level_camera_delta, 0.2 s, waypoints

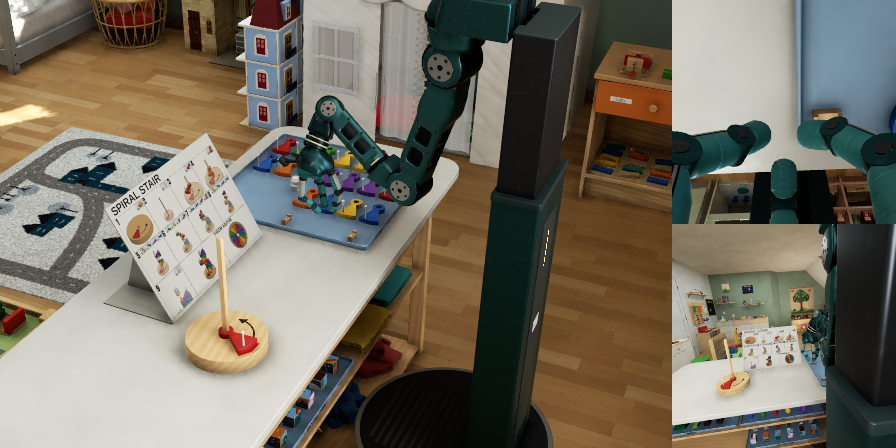R -20 1210 2066, 20 98 -9, 83 -12 54, 22, tips 0 -19 152, 17 10 152, -17 10 152. Base. Camera 1327, 0 52 85, 100 -1 0

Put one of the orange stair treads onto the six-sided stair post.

R530506562501515502501t500500500i500500500m500500500 B500500500
